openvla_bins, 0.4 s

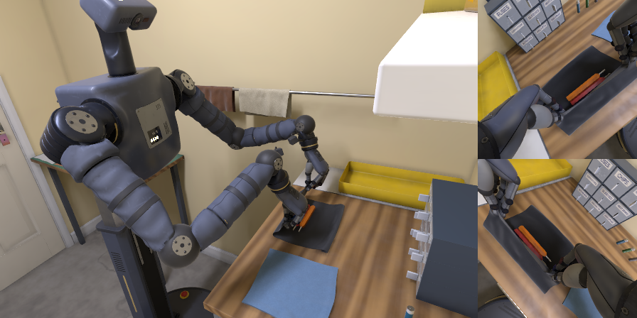R 152 183 882, -17 78 61, 95 28 -10, 0, tips 12 44 125, 21 51 126, 1 50 127, -13 46 122, -28 49 110. L 254 99 1034, -24 84 49, -75 -48 46, 0, tips 14 -45 125, 23 -52 126, 2 -49 126, -13 -47 122, -28 -49 109. Base. Camera 768, -8 -89 -44

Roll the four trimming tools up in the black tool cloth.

142 141 126 138 106 159 0 128 128 128 128 128 128 128 128 128 128 128 128 128 128 128 141 141 126 152 119 156 0 128 128 128 128 128 128 128 128 128 128 128 128 128 128 128 128 128 128
